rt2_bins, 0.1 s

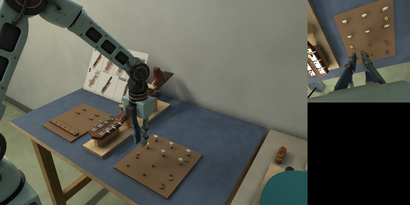R 486 -74 103, 0 1 -100, 10 -100 -1, 19. Base. Camera -5 -602 672, 64 59 -50, 67 -74 -2

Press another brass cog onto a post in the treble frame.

0 127 109 123 128 128 128 219 128 128 128
